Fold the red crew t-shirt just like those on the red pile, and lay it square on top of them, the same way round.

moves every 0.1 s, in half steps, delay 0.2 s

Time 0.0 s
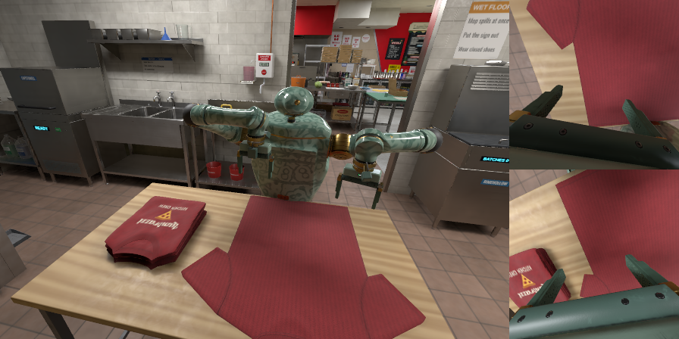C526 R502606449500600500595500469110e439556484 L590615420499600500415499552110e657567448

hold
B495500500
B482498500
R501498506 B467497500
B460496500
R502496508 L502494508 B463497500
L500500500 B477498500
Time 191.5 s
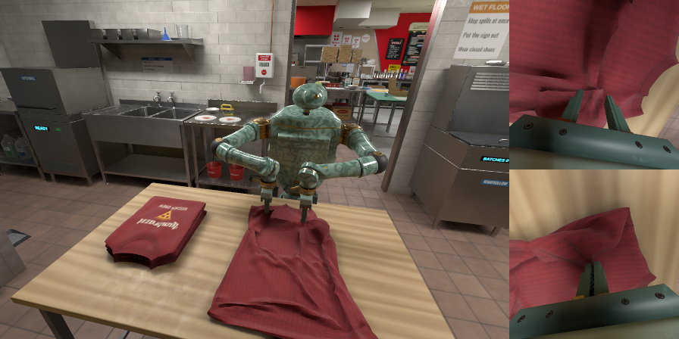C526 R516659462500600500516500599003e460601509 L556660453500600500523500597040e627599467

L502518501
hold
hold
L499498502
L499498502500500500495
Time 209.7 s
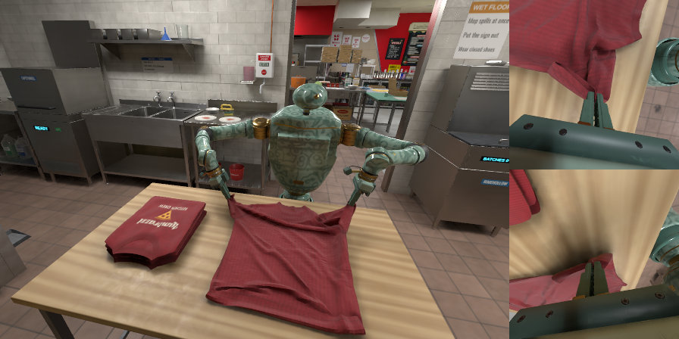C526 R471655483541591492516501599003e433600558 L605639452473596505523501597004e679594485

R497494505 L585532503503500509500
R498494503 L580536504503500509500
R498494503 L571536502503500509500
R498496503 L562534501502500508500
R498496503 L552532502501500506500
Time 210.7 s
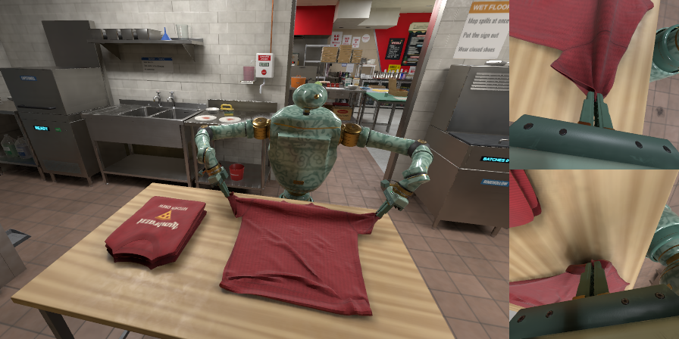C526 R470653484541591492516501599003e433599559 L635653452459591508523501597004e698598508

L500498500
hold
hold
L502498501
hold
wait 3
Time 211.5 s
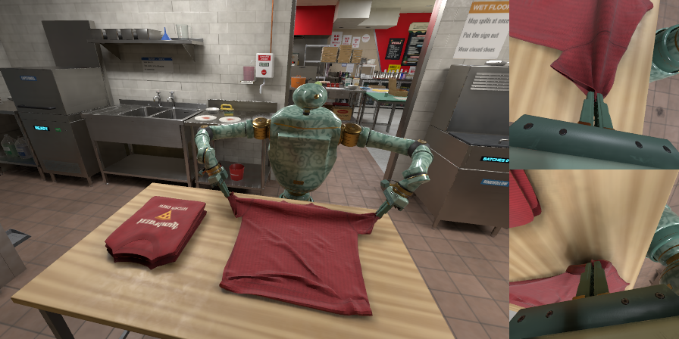C526 R470653484541591492516501599003e433599559 L635653452459591508523501597004e698598508

R499504504 L502504504
R499508509499500497500 L503508507502500501500
R499510512 L502512511501500503500
R501512513499500497500 L504512512501498503500
R501516513499500497500 L505516513501500503500
R501518513498500496500 L505518513501500503500
R499518512498500496500 L504520512499500504500
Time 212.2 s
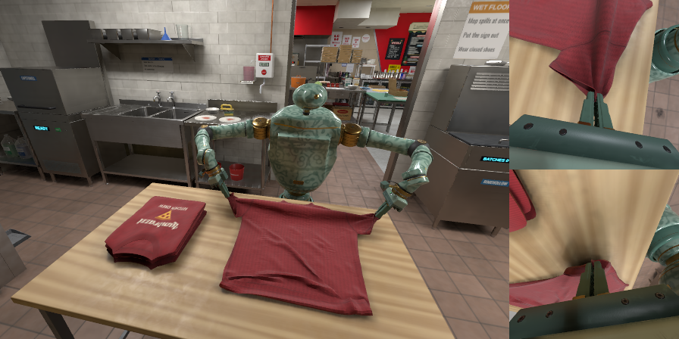C526 R470655486543590492516501599003e433599561 L635655453457590509522501597004e698598509

R499520512501500496500 L505520511499500504500
R499520509501500496500 L504520508501500506500
R498522506499500494500 L503520507502500504500
R498520506499500494500 L503520507501500506500
R498518506498500496500 L504518505501500506500
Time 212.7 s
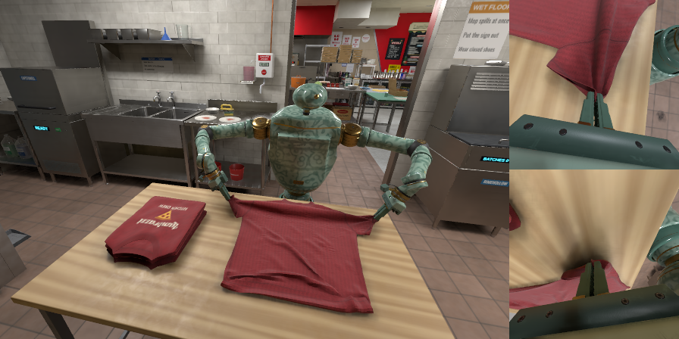C526 R470660489547588491516501599003e432600564 L636660456453588509522502597004e700599512

R499518504498500496500 L504518505
R499516502498500496500 L503516502501500503500
R499514502501500496500 L502514501501500503500
R499510502 L502510501501500503500
L502508501
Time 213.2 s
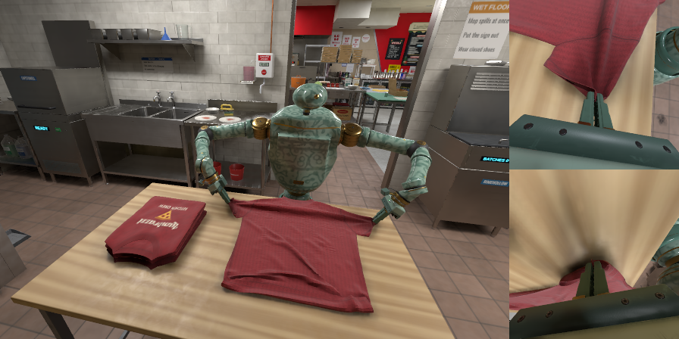C526 R470665490551586490516502599003e433601565 L637665457450586510522502597004e700600512

L502506501500500500500
hold
hold
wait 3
R499500502498500499527 L501504503500500500526
hold
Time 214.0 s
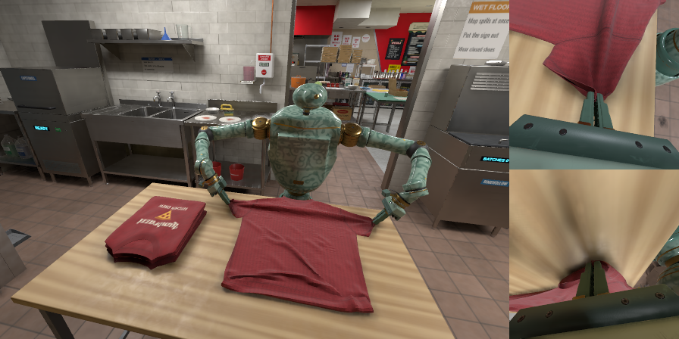C526 R470667490552585490516501599003e433602564 L637666457448585510522502597004e700600512

hold
hold
hold
hold
hold
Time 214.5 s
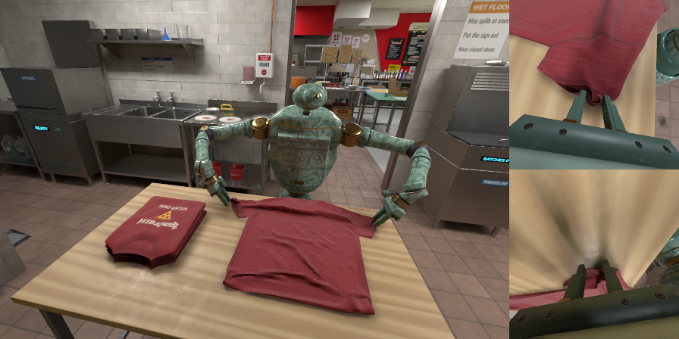C526 R470667490552585490516502599030e433601565 L637667457448585510522502598030e700600512

hold
R493492503502502501500 L508492498501500498500
R485486504501502503500 L515484496
R481480504502502504500 L518478495499498497500
R482480505502502504500 L515478496499498494500
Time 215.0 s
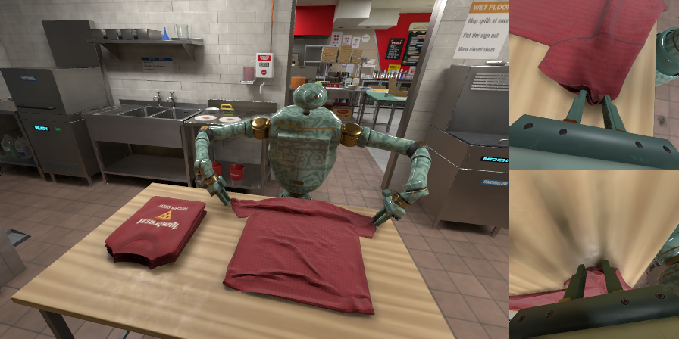C526 R469666490552585490517502599030e433601565 L638666457449585511522501597030e700600512

R483478503502502504500 L512476496499498494500
R488478504501502506500 L510474500501498496500
R492474502501502506500 L507474500501498496500
R496472502503502507496 L503472502500498493496
R506474502503502509500 L494472505498498489500
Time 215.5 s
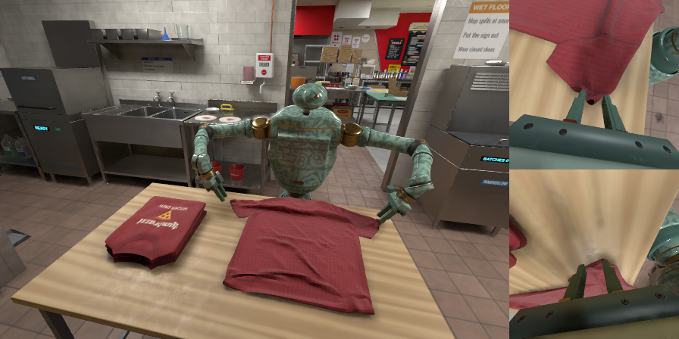C526 R465661491548587490519501598030e432599567 L641660456452587510521501598030e701598514

R518472502504500515492 L484470509497498486496
R537468503505500518500 L467468516497500483500
R554468506504500519495 L450468524496500481495
R570472507504500519500 L435470531496500481500
R579476508504498519496e503498456 L429476534496500481496
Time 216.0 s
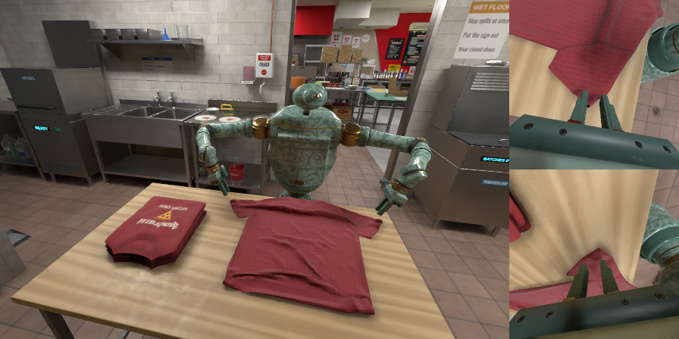C526 R469653491537593492520500598018e432598566 L637652459462592507519500598017e701597514

R582486508504498519500 L426486534496500481500
R582496508504500519496 L426496534496500481496
R589512508505500518500 L418508538495500482500e454506430
R596522508505500518500 L411520541497500483500
R596530508505500518500 L411530541497500483500
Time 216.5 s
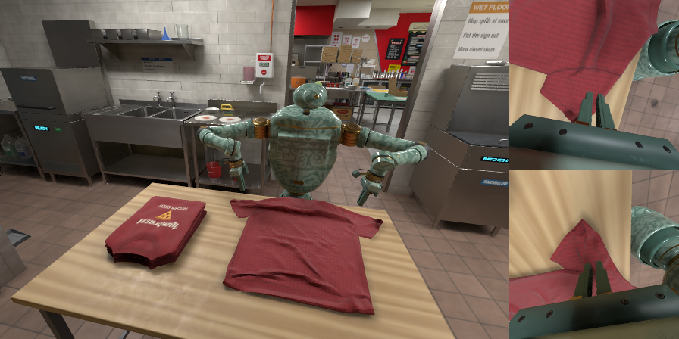C526 R490650493520598496520500598009e434598554 L618649468480598504520500598008e694598502

R589532508503500517492 L418534538497500483492
R570534507503500517500e549514415 L436534534497500483500
R547534506501500516500 L455532523497498486500
R525532502500500510500 L477532513497498491500
R511530502502500504500 L493530507499500494500
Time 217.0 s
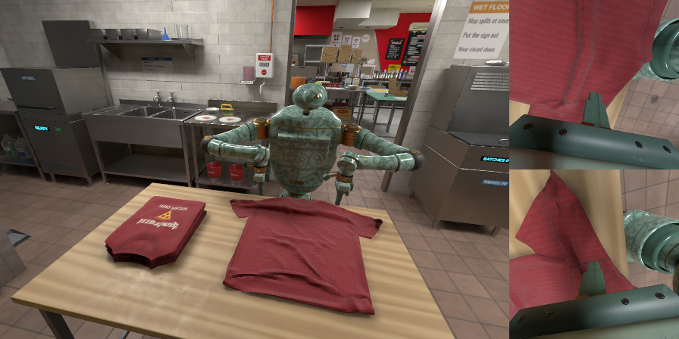C526 R511658494503600499520500598000e444604528 L599657477496600501520500598000e675601482

R502526501 L501526503
R501524503 L500524500
R499522502 L500524500
R500522500 L501522503
R500520500 L501520503
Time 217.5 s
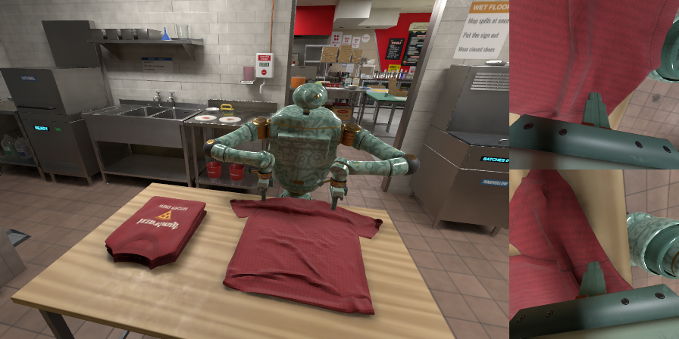C526 R514665495500600500520500598000e448608524 L597665478500600500519500598000e669605479

R502516501 L502516501
L500508500
hold
R499500502
hold
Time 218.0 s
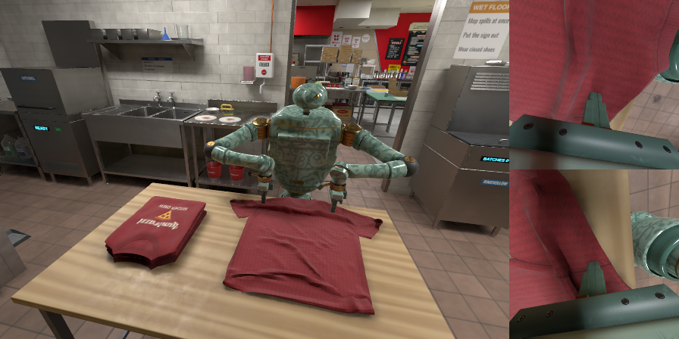C526 R514669494500600500520500598000e448610524 L597668478500600500519500598000e669608480

hold
R500502500 L500502500
hold
R501502503 L501504503
R501504503
R499504504 L501504506
R500504507 L500504507
R501504513 L501504513
R499504519 L500504517
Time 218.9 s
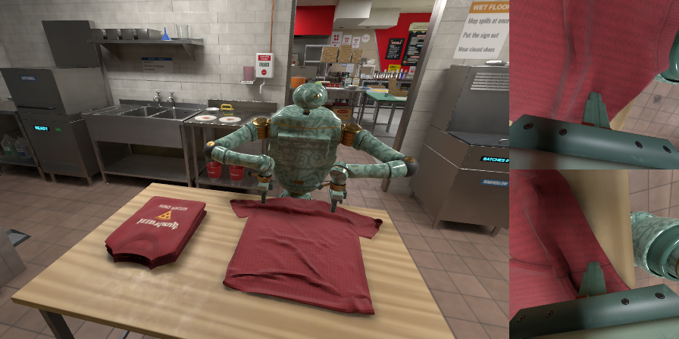C526 R514669495500600500520500598000e448610525 L597669478500600500519500598000e669608480

R497504522 L501504523
R496504527 L501504527
R497504529 L501504530
R497504532 L500504532
R496504531 L500504532
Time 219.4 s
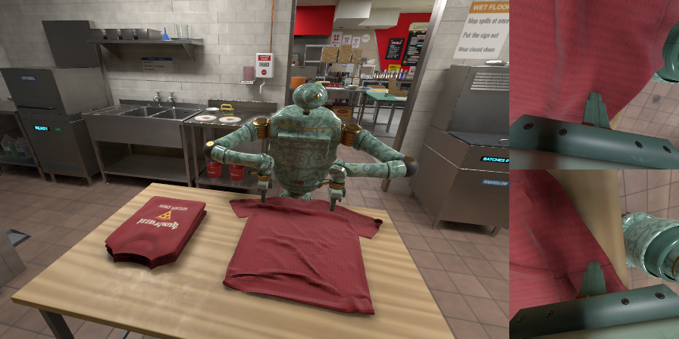C526 R513670499500600500520500598000e447610527 L597669482500600499519501598000e669608480

R496504531 L500504532
R497504529 L501504527
R498504525 L500504524
R499504516
hold
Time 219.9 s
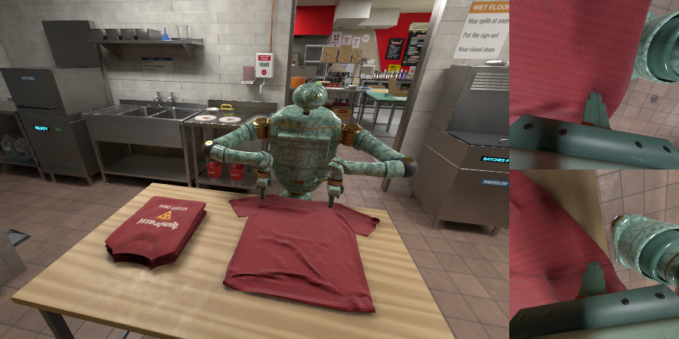C526 R513670506500600499520500598000e445611530 L597669489500600499519501598000e669609480

L499504504
hold
hold
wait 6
R499496502500500500510 L501496503502500501510
R499488502502500501508 L502488501502500501508
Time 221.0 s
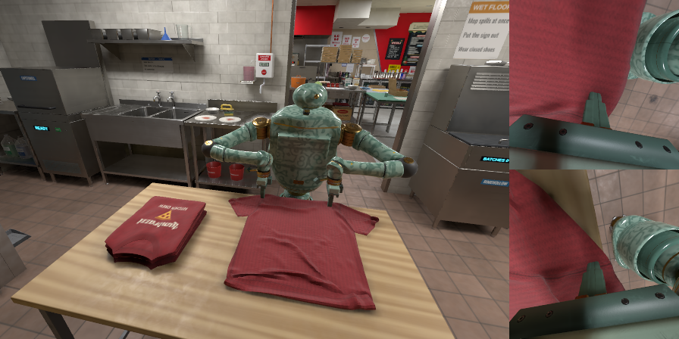C526 R513670508500600500520500598000e444611531 L597669491500600500519500598000e668609479

R500480500 L500480500
R501476498500500500500 L501476498
R501476498500500500504 L501476496500500500504
R499476497500500500508 L501474496500500500508
R501474496 L502474494
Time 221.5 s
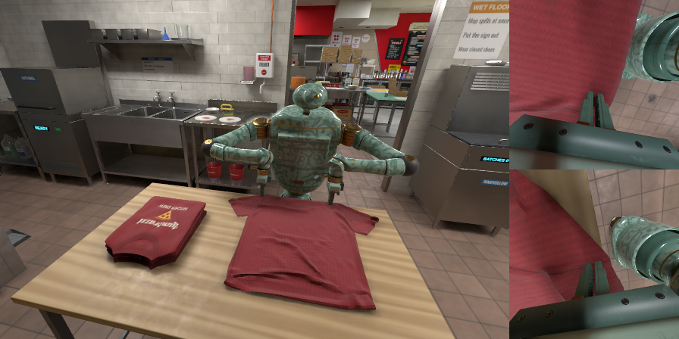C526 R513665508500600500520500598006e444609530 L598665491500600500519500598006e669606479

R502474494500500500505 L502474494500500500505
R501474491 L500474493
R502476489499498502506 L500476490498502499506
R502480487496490502500 L499480487496510499500
R502482482492480504506 L500482483492520497506
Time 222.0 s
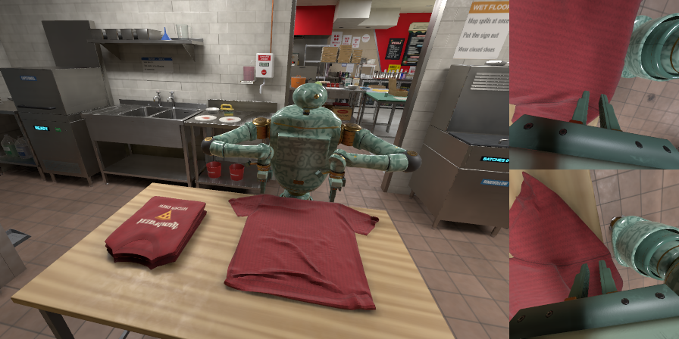C526 R513659506500600500519500598025e444606529 L598658489500600500520500598025e670601479

R504482473491472506500 L498482474489528498500
R505482465490468508506e514470473 L494482467488532497506
R505482457488466507500 L492482458485532497500
R505482450487468508506 L491482453485532497506e493504495
R507482444487466508500 L487482448485534497500e492508497
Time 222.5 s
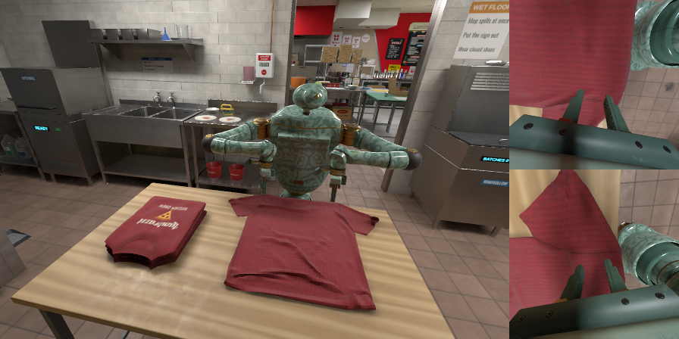C526 R514654499496600493498507600037e447601524 L597653483501600492540507591037e668598478

R508484438487466508507 L488486443486534495507
R506486434487466508500 L487486438485534497500
R506490434487466508507 L486488439487534498507
R506490434485464507500 L484490438485534497500
R508492438487464508506 L485494441483534496506
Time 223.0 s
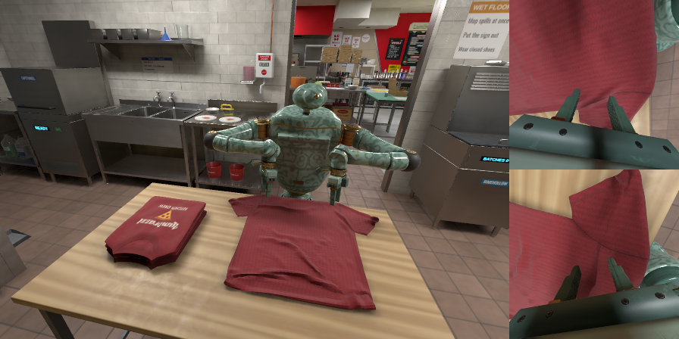C526 R515650483493598480467516593057e451595518 L593649468499598479566517573057e667599477

R506494441487466508500 L484496445485534494500
R506496446488468511507 L485498451483534493507
R505500450487470515500 L486500454482532490500
R506500453486470517507 L484500455482530488507
R506500453486470517500 L482500459482528488500
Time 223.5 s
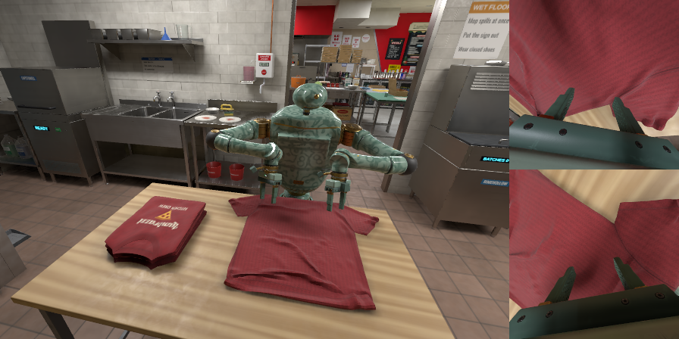C526 R517649467492594468439521576070e454592514 L589648453495594467586521547070e664603476

R504502455488472518506 L481502460482528488506e482524495
R505504457488474518500 L481502460482528488500
R505504457488474518506 L483504462482526488506
R504504462489474517500 L480504465482526490500
R503506463490476515505 L483506469485524490505
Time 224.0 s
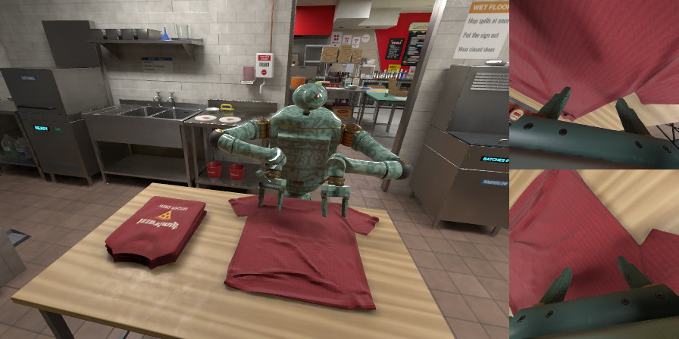C526 R518650455487589455419516556089e459590509 L584649442495589454597516520089e659608474

R503506463488476514500 L483506469485524490500
R504506466489478512504 L483506472485522490504
R503506471491480513500e510496492 L484508474487520491500
R504506473492482512504e510496492 L484506477488518492504
R502508475492482512500 L486506478487518494500
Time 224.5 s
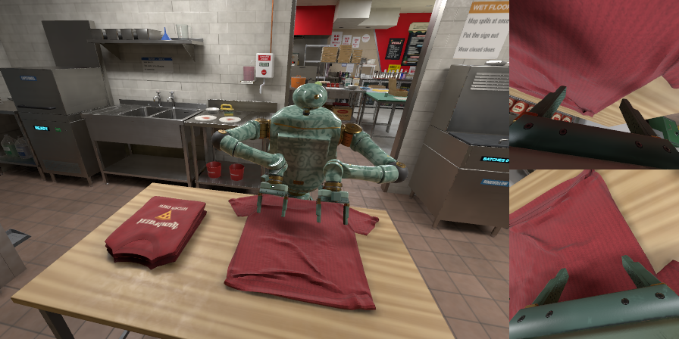C526 R518652445486582445407508536098e463590506 L580651433492582444600508498098e656612474

R501508477493484510503 L487506479489516495503
R502506479492486509500 L488508482492514494500
R501504484493488507500 L490506486492512494500
R501502491 L493502493495508497500
hold
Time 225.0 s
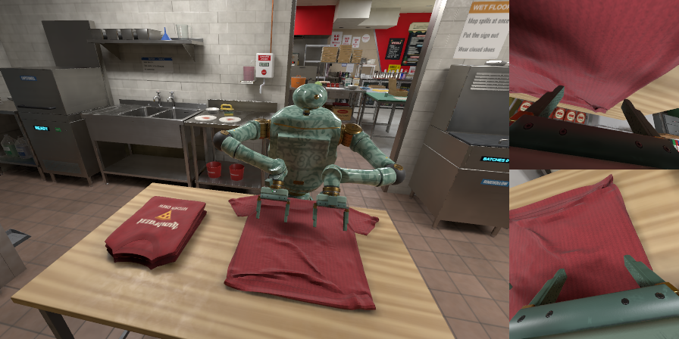C526 R519654439487577438402501522105e465590505 L576653428488578438599501483105e654615474

L500498500
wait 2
B503500500
B508500500
B512500500
R499502497 B512500500
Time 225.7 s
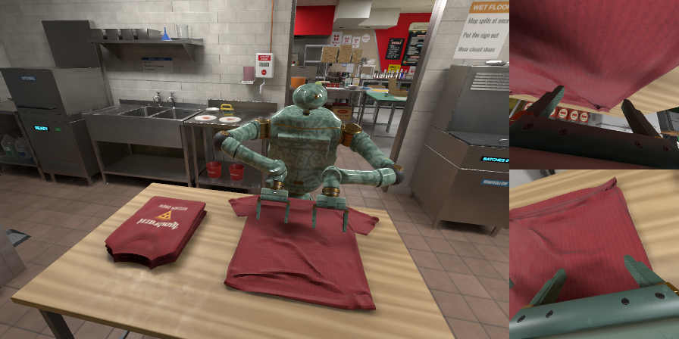C526 R519654438487576437402500520105e465590504 L575653427488577437598500481105e654615474

B510500500
hold
hold
B501500500
B502500500
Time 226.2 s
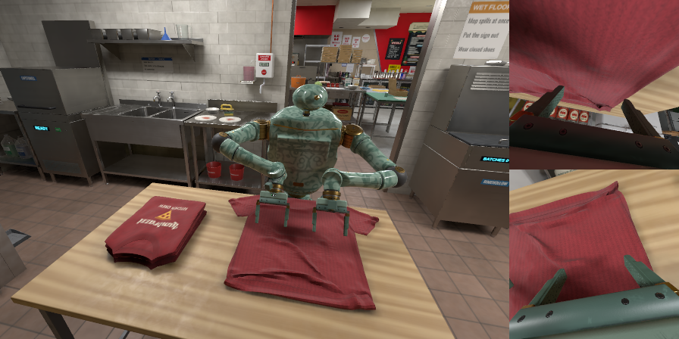C526 R518654433487577437402500520105e464591499 L574653422488577437598500481105e653615469

B504500500
B505500500
B506500500
B507500500
B508500500
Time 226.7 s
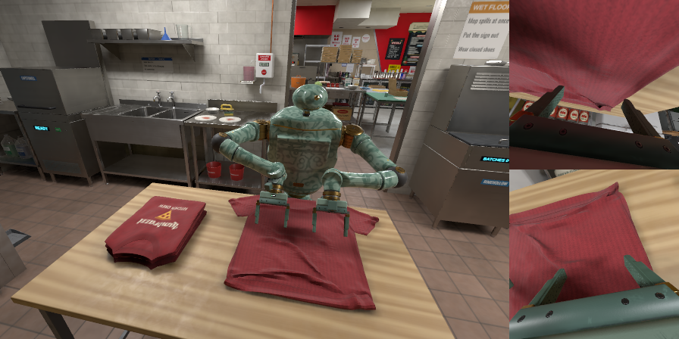C526 R518654431487576437402500520105e464591498 L574653420488577437598500481105e652615467

B508500500
B509500500
B509500500
B510500500
B510500500
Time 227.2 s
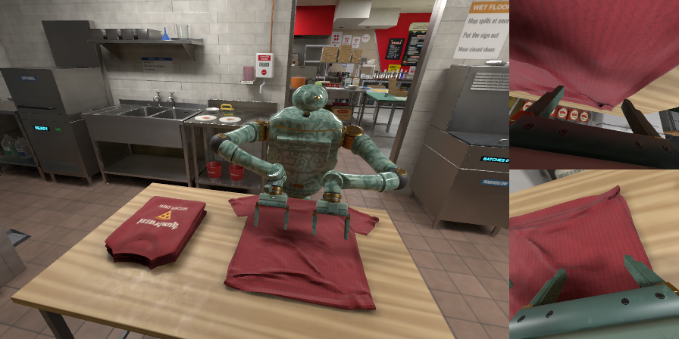C526 R517654428487576437402500520105e463591494 L573653417488577437598500481105e652615463

B511500500
B511500500
B512500500
B512500500
B511500500
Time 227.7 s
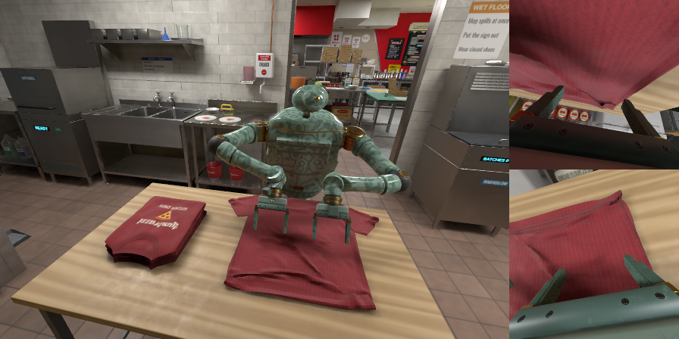C526 R516654422487576437402500520105e462591489 L572653411488577437598500481105e651615458

B510500500
B510500500
B510500500
B510500500
B509500500
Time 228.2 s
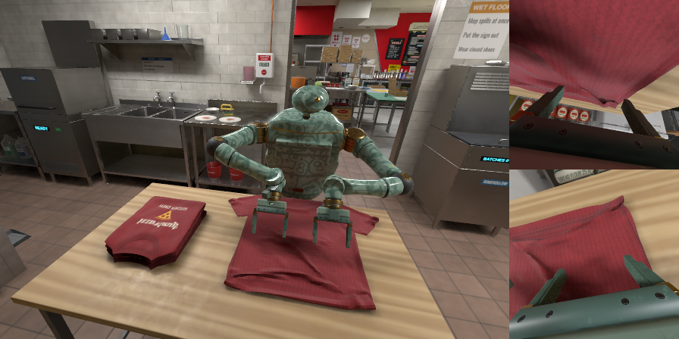C526 R515654417487576437402500520105e461591483 L571653406488577437598500481105e649615452

B508500500
B508500500
B507500500
B506500500
B504500500
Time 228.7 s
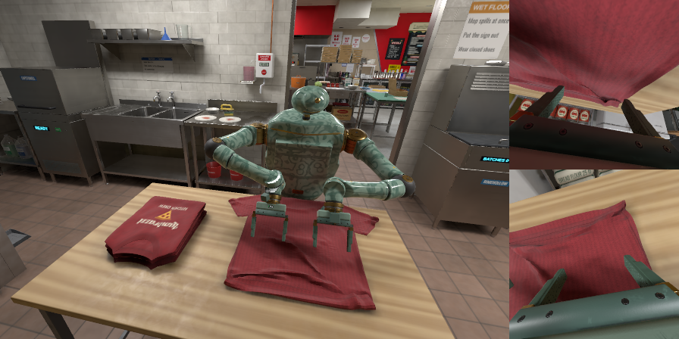C526 R514654412487576437402500520105e460591479 L570653401488577437598500481105e649615448

B504500500
hold
hold
B501500500
hold
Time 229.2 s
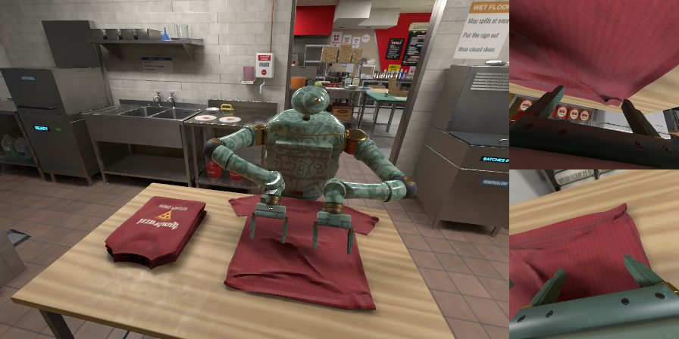C526 R513654410487577437402500520105e459591476 L570653399488577437598500481105e648615446

B502500500
B503500500
B504500500
B504500500
B504500500
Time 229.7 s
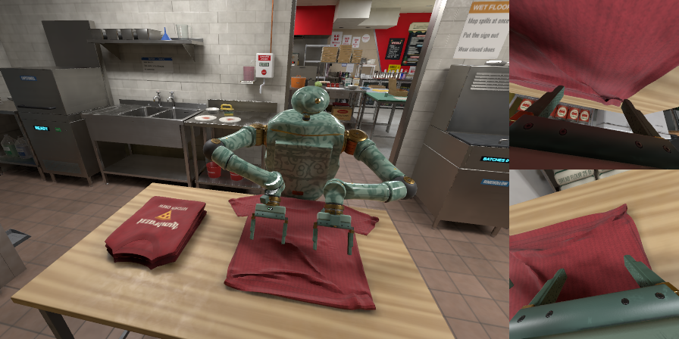C526 R513654409487576437402500520105e459591476 L570653398488577437598500481105e648615445

B505500500
B505500500
B505500500
B505500500
B504500500
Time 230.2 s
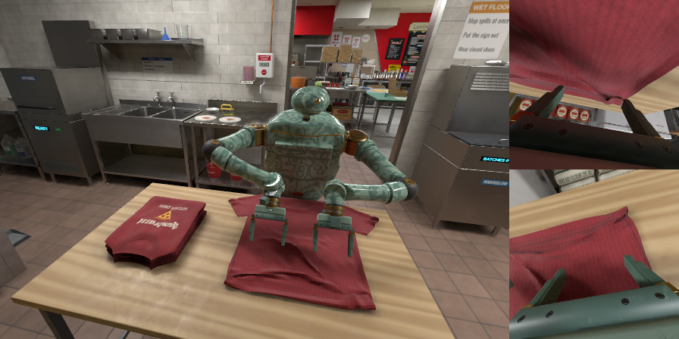C526 R513654407487576437402500520105e459591473 L569653396488577437598500481105e647615443

B503500500
hold
hold
hold
R499512497 L499512497
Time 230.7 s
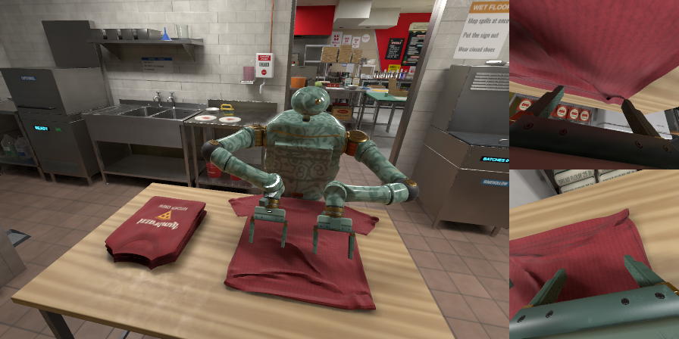C526 R512654405487577437402500520105e458591471 L569653394488577437598500481105e647615441

R497526493 L500526493
R496536488 L501536488
R496536485 L501538484
R494536481 L502536479
R491532477 L501534477
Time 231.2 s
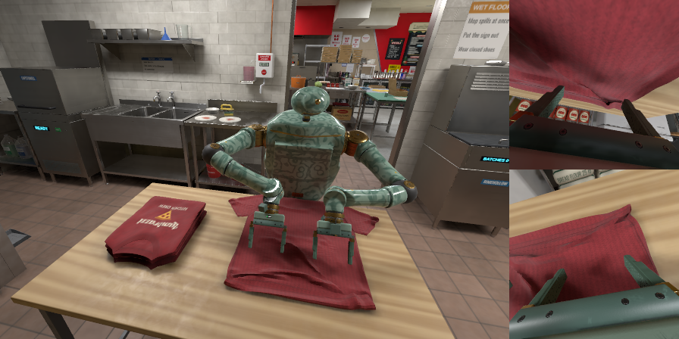C526 R512660403487577437402500520105e459594471 L569659392488577437598500481105e647617441

R490524472 L500526471
R488516468 L502516465
R484508460 L503508456
R478504454 L504504447
R474502446 L505502440
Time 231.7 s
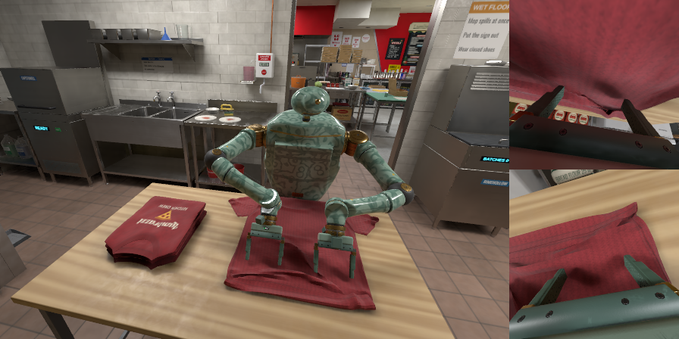C526 R509667396487577437402500520105e461600470 L569666384488577437598500481105e645620442

R473500443 L506502438
R476498447 L502500443
R479494449e520500489 L502496443
R479492449e521498487 L501492445498500499500
R481490450e523500487 L501490450
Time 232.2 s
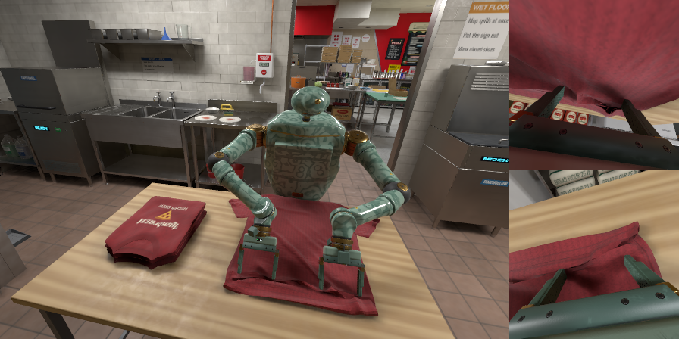C526 R503667382487577437402500520105e464602468 L569666368487577437598501481105e640619440

R483492454 L500494454
R485494458 L500494454
R485500461497500501500 L499502458
R486504464 L499506463
R488506468497500501500 L499506466497500501500
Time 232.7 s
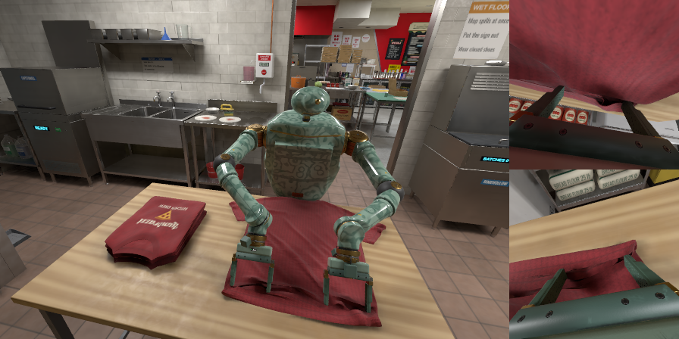C526 R498666369487577437402500520105e471603465 L569665355487576437598500481105e632616438

R489504470496500499500 L500504468
R490502472 L499506473
R490502476497500501500 L502506475497500498500
R492500480 L503504478497500498500
R494500481 L504506481
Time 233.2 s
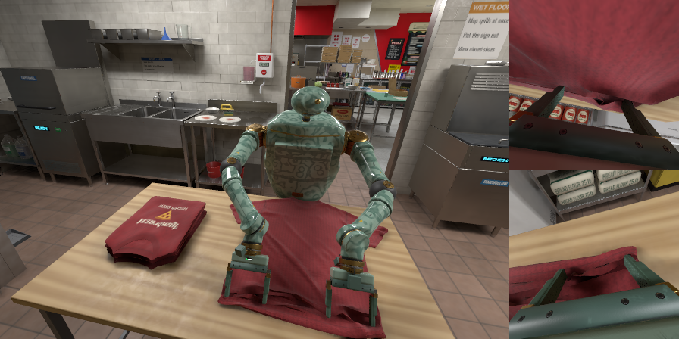C526 R495667361488575435402501519105e478606463 L569666347486575436598501480105e624616437

R494500484497500501500 L502506482
R496500488 L503506485
R496500492
hold
hold
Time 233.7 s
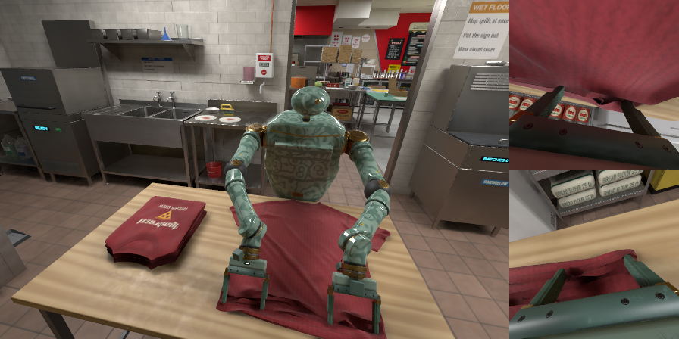C526 R493667357487574434402501519105e483608461 L569666342486574435598501480105e619615437

hold
hold
hold
R499500497
hold
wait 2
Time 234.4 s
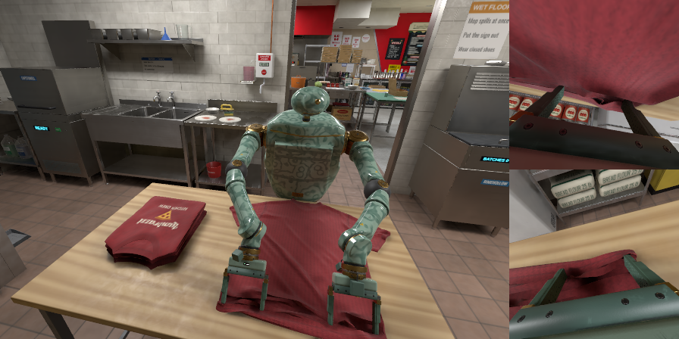C526 R493667357487574434402500519105e483608461 L569666342486574435598501480105e618615437

R500492500502500501497 L503498499499498497497
R500486500 L503492499
R502480501 L503484499
R502478501 L502478501501500498500
R501474503501500498500 L501476503
R501476503 L501476503
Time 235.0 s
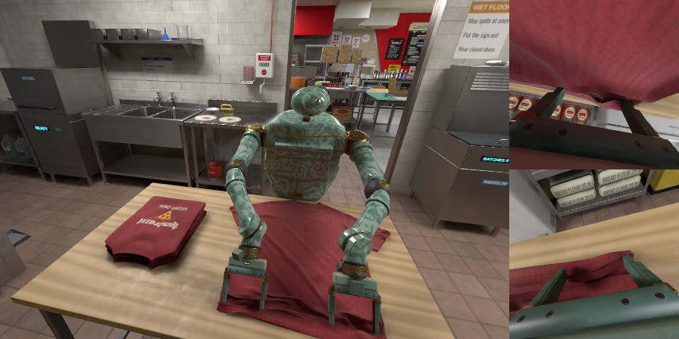C526 R493665357487575435402500519102e483607461 L569664342487574435598500481102e619614436

R499476502 L501476503503500499500
R499476502502500501500 L501474503
R501474503 L501476503
R502476504503500499497 L501476503500500500497
R501476506503500499497 L501476503503500499497
